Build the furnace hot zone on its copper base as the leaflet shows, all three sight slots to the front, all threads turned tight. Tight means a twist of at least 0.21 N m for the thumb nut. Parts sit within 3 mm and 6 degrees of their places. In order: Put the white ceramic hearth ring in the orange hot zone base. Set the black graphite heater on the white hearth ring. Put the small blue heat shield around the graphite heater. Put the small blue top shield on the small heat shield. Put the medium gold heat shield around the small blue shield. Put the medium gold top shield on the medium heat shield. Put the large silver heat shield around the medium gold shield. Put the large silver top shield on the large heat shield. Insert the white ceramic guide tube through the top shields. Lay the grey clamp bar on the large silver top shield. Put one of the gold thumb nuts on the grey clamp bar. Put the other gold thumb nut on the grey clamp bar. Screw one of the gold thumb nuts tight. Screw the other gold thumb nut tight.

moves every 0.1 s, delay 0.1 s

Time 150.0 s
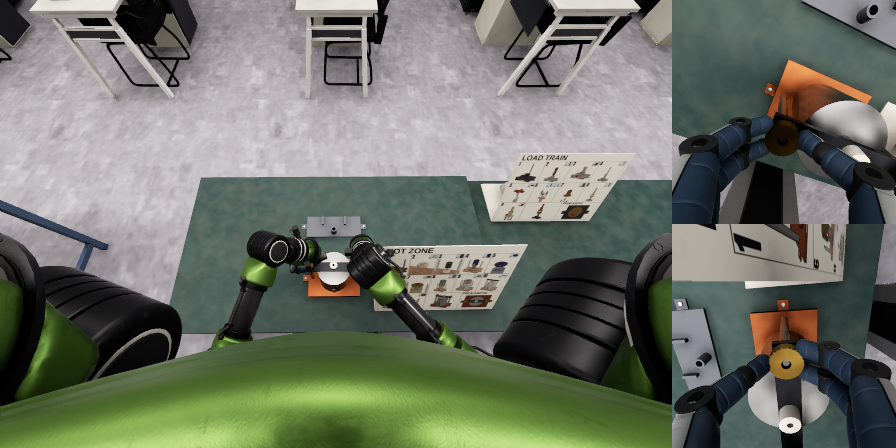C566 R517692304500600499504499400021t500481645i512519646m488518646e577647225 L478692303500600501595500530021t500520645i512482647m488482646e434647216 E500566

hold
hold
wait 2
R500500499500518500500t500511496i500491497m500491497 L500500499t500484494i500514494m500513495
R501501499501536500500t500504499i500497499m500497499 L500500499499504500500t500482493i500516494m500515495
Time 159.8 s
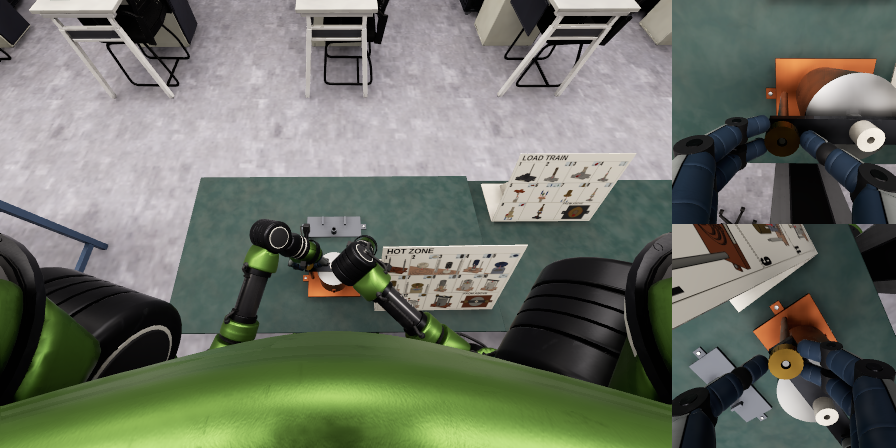C566 R517692303501600499469499405025t500478644i512520645m488521646e575649230 L478692303498600498599502510027t500523645i512479646m488479646e436648220 E500566

R499499500501437501500 L500499500502436500500t500501500m500498500
R498499500501439501500t500497501i500501501m500499500 L500499500502439500500t500500501i500502500m500502500
R499499500502459501500t500504499i500498500m500496499 L500499501502460499500t500498500
R499498501502484502500t500514496i500491498m500489497 L501499501502487499500t500489497i500509498m500509498
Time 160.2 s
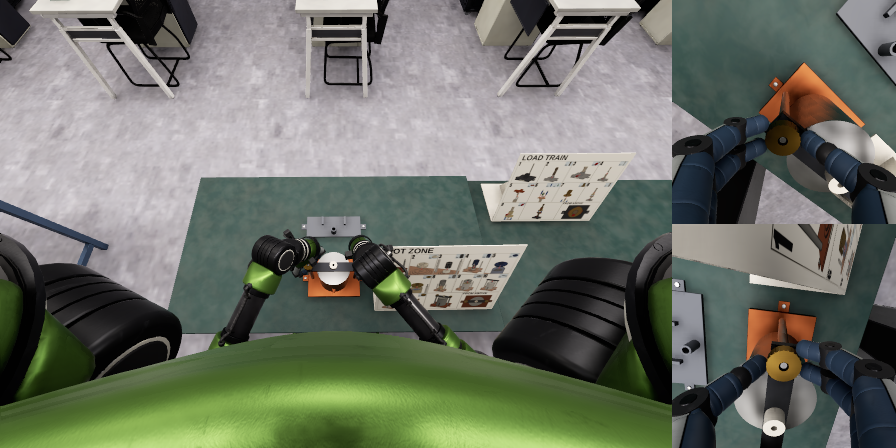C566 R517692303501600499535499406026t500477644i512519645m488520646e577646221 L478692303499600498571502570026t500522645i512479646m488479646e428645215 E500566

R500499500501515501500t500522491i500484494m500483494 L500500500501518500500t500481492i500515495m500515495
R501499500500540501500 L501500499501542500500t500485494i500513495m500513495
R501499500500558500500t500519493i500486495m500485495 L501499499500559500500t500490496i500509497m500509497
R501499500501568500500t500517494i500487496m500487496 L501499499500568499500t500491497i500508498m500507498
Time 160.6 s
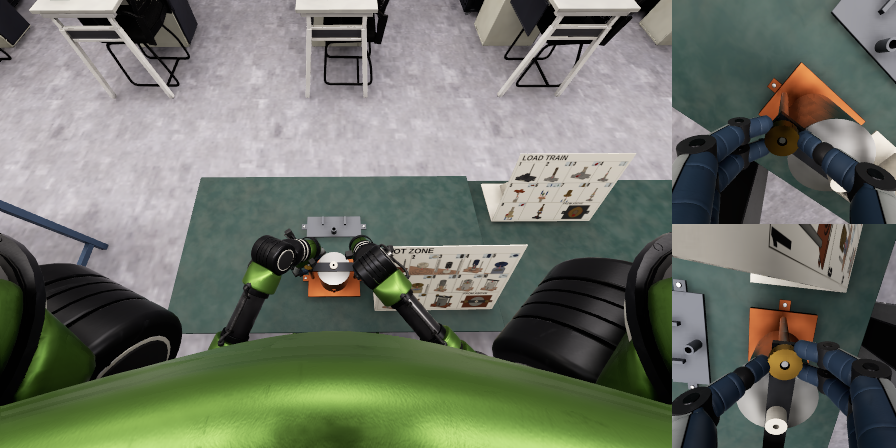C566 R517692303500600499504499400020t500480644i512517645m488518645e577647225 L478692302498600499591502542021t500520644i512482646m488481646e432646216 E500566

R501499500501573499500t500516495i500488497m500488496 L500499499500573498500i500507498
R501499499501575499500t500514495i500489497 L500499499499575498500
R501499499501561499500t500507498i500494498m500494498 L500499499499562499500t500495499i500504499m500504499
R501499500501535499500t500500499i500500499m500499500 L500499499499536499500t500499500i500501500m500501500
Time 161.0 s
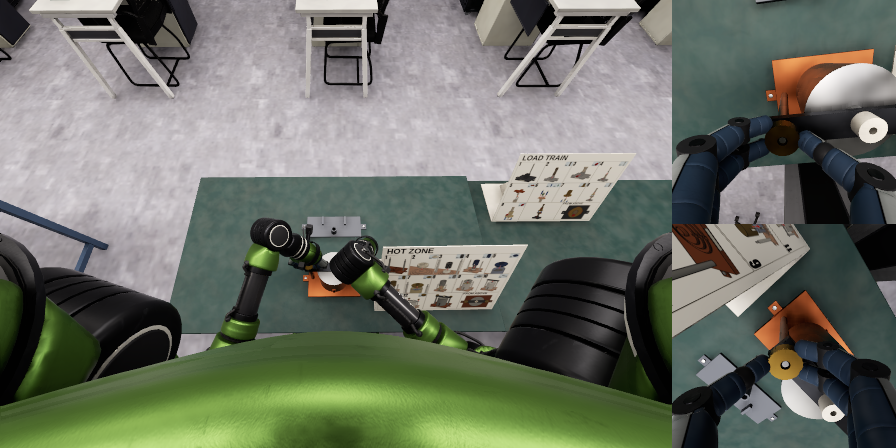C566 R517692303499600500430499429021t500480644i512518646m488518646e570651235 L478692302499600500593501463022t500520644i512481646m488481646e439650227 E500566

R500499500500505499500t500498500i500501500m500501500 L500499500499506500500t500501500i500498500m500499500
R500499500500481499500t500498500i500501500m500501500 L501499499499481500500t500502500i500497500m500498500
R500499499500463500500 L501499500500463500500i500498500m500498500
R500500499500450500500 L501500500500450500500
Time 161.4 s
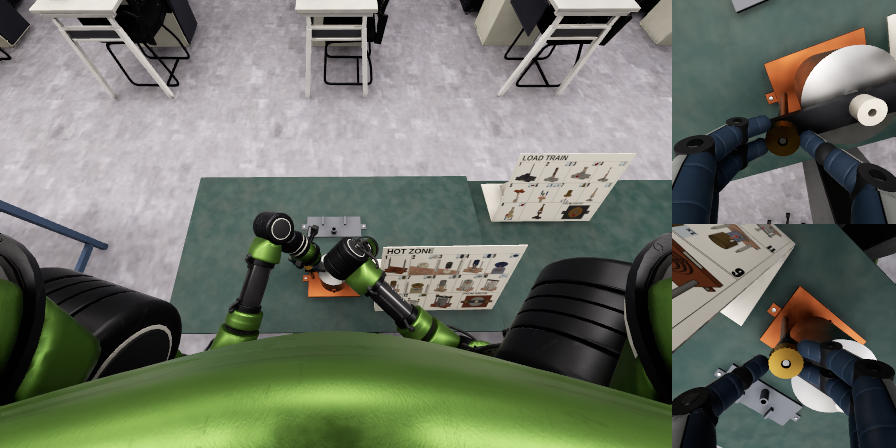C566 R517692303500600500435500424026t500478644i512521646m488521646e570650235 L479692302499600499596500471027t500523645i512479646m488479646e438650226 E500566

R500500499500442500500t500501500i500499499 L500500500501442500500
R499500499500438501500m500500499 L500500499501437501500t500499500
R499499499500437501500 L500499499501436500500
R499499500501438501500 L500498500502436500500t500501500i500498500m500499500
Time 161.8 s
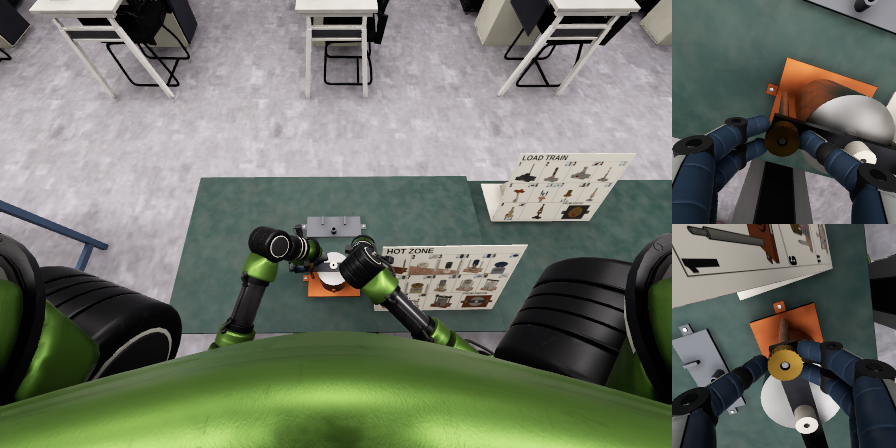C566 R517692303501600498498498400025t500478644i512520645m488520646e577647226 L478692303498600498592502539026t500522645i512479646m488478646e433647217 E500566

R498498501502449502500t500501500i500501501 L500498501502450499500t500500501i500501500m500501500
R498499501502473502500t500510497i500494499m500493498 L501498501502476499500t500493498i500506498m500506498
R499499500501502501500t500519493i500487496m500486496 L500500500501506500500t500484494i500513496m500513496
R500500500500531501500t500521491i500484494m500483494 L500500499501534500500t500479491i500517494m500517494
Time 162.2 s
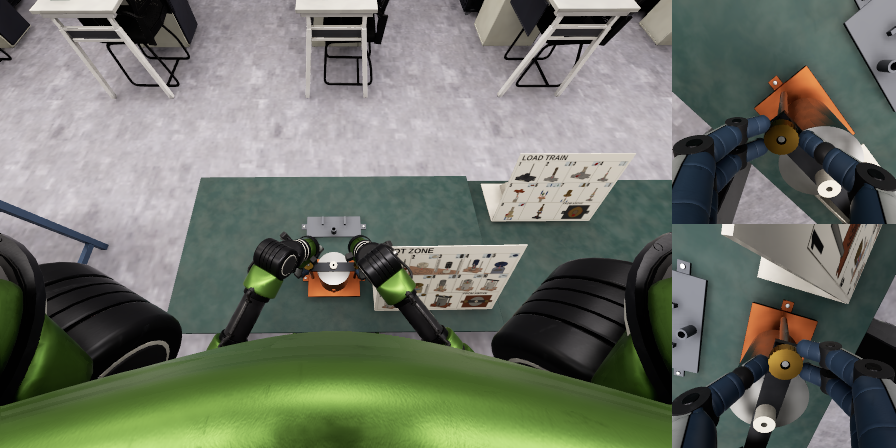C566 R517692303501600500536499407021t500480644i512518645m488519645e577646221 L478692303500600499571501570022t500520644i512481646m488481646e428645214 E500566

R501499500500551500500t500520492m500484495 L500500499500553500500t500486495i500512496m500511497
R501499500501564500500t500518493i500486496m500486496 L500500499500565500500
R501499499501571499500t500517493i500488496 L500499499500572499500t500487496i500511497
R501499499501574499500t500516494m500487496 L500499499500575498500t500488496i500510497m500509497
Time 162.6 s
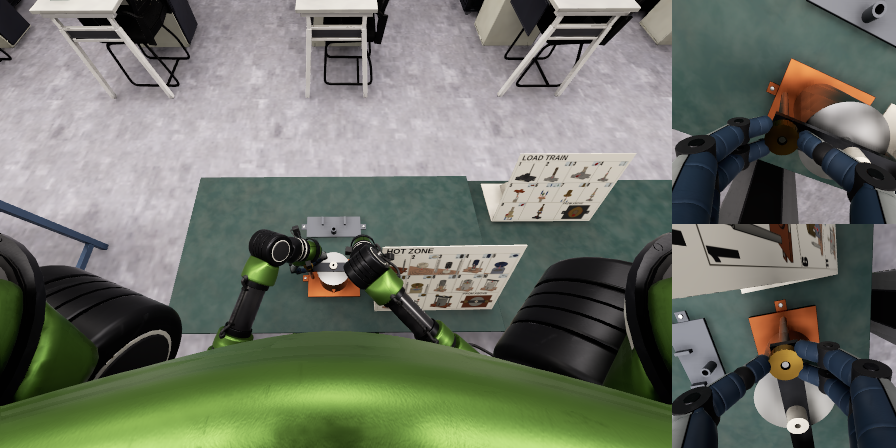C566 R517692303500600499472499404020t500480644i512518645m488518646e575648229 L478692302498600499599502511021t500519644i512482646m488482646e435648219 E500566

R500499499501570499500t500515495i500490497m500488496 L500499499499571498500
R500499500501549499500t500513495 L500499500499550499500t500489496i500509497m500508498
R500499500501526499500t500513496i500491497m500489497 Lm500507498
Rt500512496m500490497 Lt500490497i500508498
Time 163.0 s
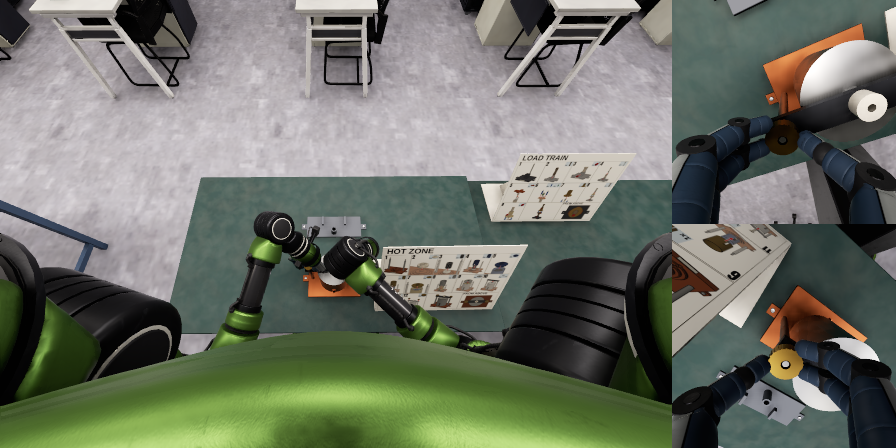C566 R517692303500600500421500439021t500480644i512518646m488518646e568651236 L478692302499600500587501451021t500520644i512482646m488482646e439651229 E500566

Rt500511496i500491497
Rt500510496i500492497m500491497
Rt500510497 Lm500506498
Rt500509497 Lt500494498i500504498m500503499
R500499500500499500500t500507498i500495498m500494498 Lt500496499i500503499m500502499
R501499500500497500500t500502500i500498500m500498500 L501500499500497500500t500499500i500501500m500501500
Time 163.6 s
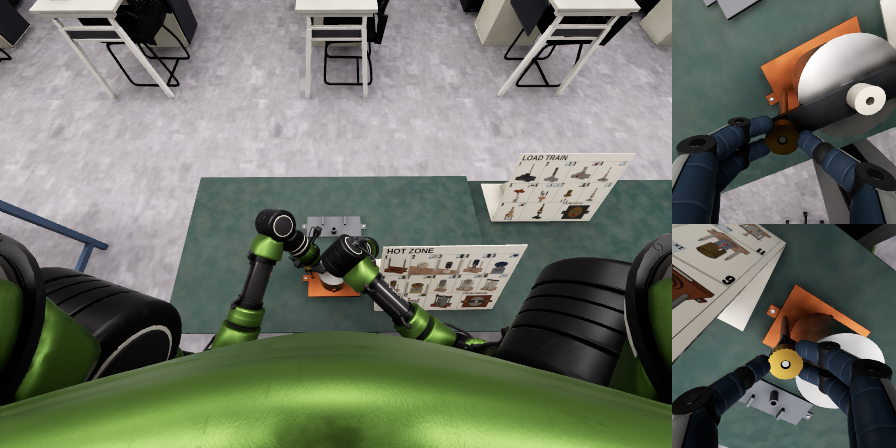C566 R517692303500600500419500441021t500480644i512518646m488519646e567651237 L478692302499600500586501449022t500520644i512481646m488481646e439651230 E500566

R501500500500492500500t500499500i500501500m500501500 L501500499500492500500t500501500i500499500m500499500
R500500500500481500500t500498500i500502500m500502500 L501500499500480500500t500502500i500498500m500498500
R500500500500468500500 L501501500500467500500t500502500
R500500499500455500500 L500501500500454500500
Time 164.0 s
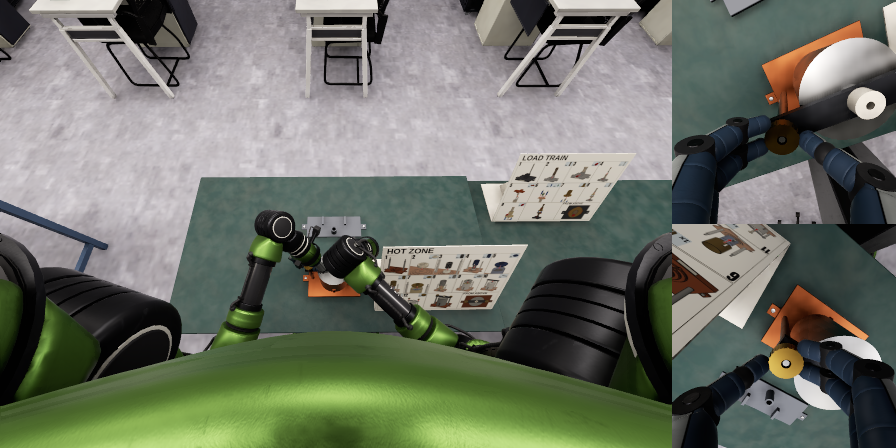C566 R518692303500600500428500431026t500478645i512521646m488521646e570651235 L479692302499600499592501461026t500522645i512479646m488479646e439650227 E500566

R500500499500445500500 L500500499501444500500
R500499499500440500500 L500499499501439500500
R500499499501438501500 L500499499501437500500t500499500
R499499499501438501500 L500499500501437500500t500501500i500498500m500499500
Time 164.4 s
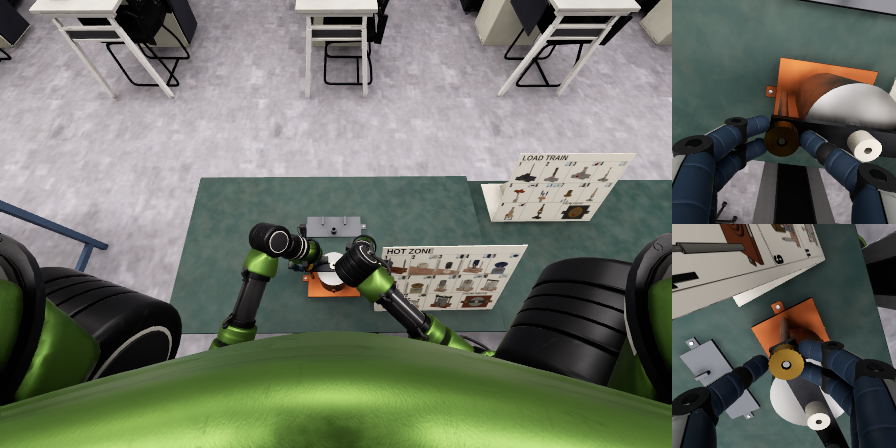C566 R517692303501600498482499402027t500478645i512521646m488521646e576648227 L478692302499600498597502524027t500523645i512479646m488478646e434647217 E500566

R499499500501443502500t500502501i500498501m500498501 L500499500502442500500t500498501i500502501m500502501
Rt500507499i500495499m500495499 L501499501502465500500t500496499i500504499m500503499
R499499501501490501500t500516494i500488496m500488496 L501499501502493500500t500487496i500511497m500510497
R500500500501521501500t500520491i500486494m500485494 L500500500501524500500t500485495i500512496m500511497
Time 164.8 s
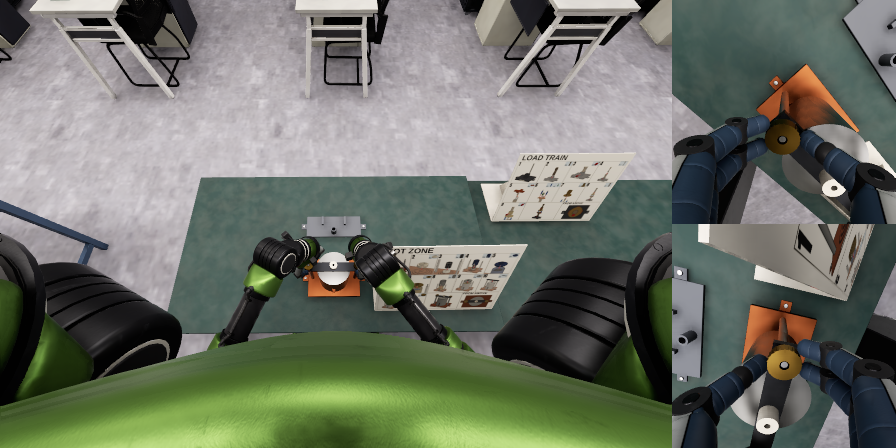C566 R517692303501600499538499408023t500479645i512519646m488519646e577646220 L478692303499600499569501572024t500521645i512480647m488480646e428645215 E500566

R500500499501544500500t500514494i500491497m500489496 L500500499500546500500t500492497i500509497m500507498
R501499499501560500500t500513496i500491498m500489497 L500500499500561499500t500493498i500508498m500506499
R500499499501570500500t500512496i500492498 L500499499500570499500t500492498
R500499500501575500500i500493498m500490497 L500499499500574498500t500491497i500509497
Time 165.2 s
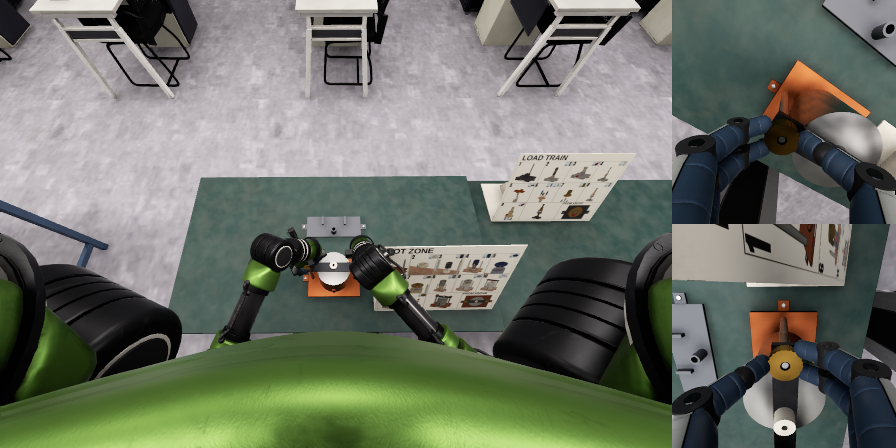C566 R517692303500600499491499400021t500480644i512517645m488519646e576648228 L478692302498600499595502530022t500520644i512481646m488482646e434648218 E500566

R500499500501575499500t500511496i500494498m500491497 L500499499499575498500t500492498i500507498
R500499500501556499500t500505499i500497499m500496499 L500499500499557498500t500496499i500503499m500502499
R500499500500530499500t500499500i500499500m500501500 L501499500499531499500t500501500i500499500m500499500
R500499500500500499500t500498500i500501500m500501500 L501499500499501500500t500502500i500498500m500498500
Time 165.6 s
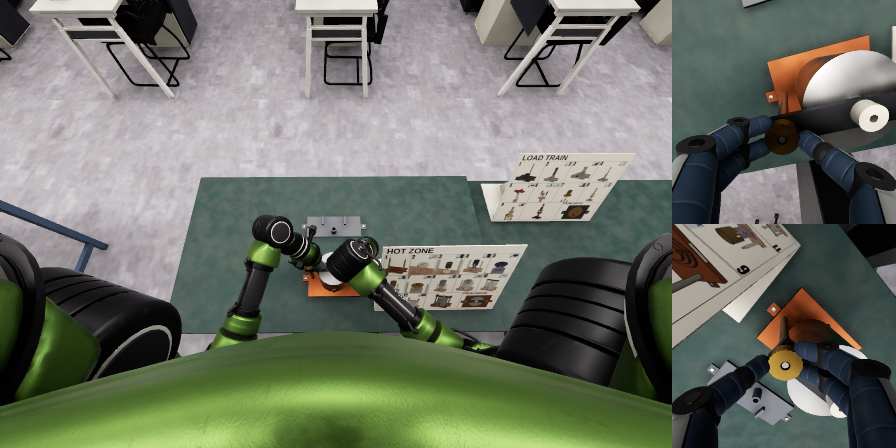C566 R518692303499600500425500434022t500480645i512518646m488519646e569651236 L478692302499600500590501457022t500521645i512481646m488481646e439651229 E500566

R500499500500478499500t500497500i500502500m500502500 L501500500500478500500t500502500i500497500m500497500
R500499500500460500500 L501500500500460500500
R500500500500449500500t500499500 L500500500500448500500
R500500500500442500500t500501500 L500499500501441500500
